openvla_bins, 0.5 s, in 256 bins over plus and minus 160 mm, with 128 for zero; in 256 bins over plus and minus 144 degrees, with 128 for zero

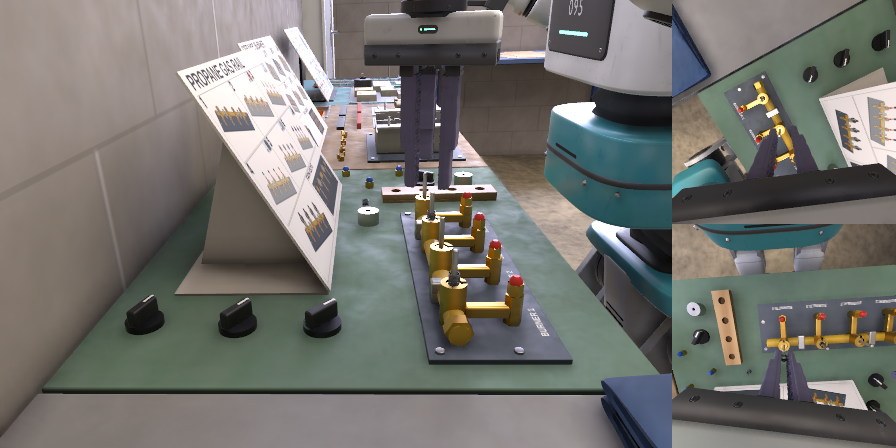R 129 -110 763, 2 92 38, -25 37 -89, 11. L 101 -53 575, 4 93 38, -93 -10 34, 25. Base. Camera 316, -3 -93 -37

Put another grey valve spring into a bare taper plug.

130 134 131 128 128 127 0 128 128 128 128 128 128 49 128 128 128
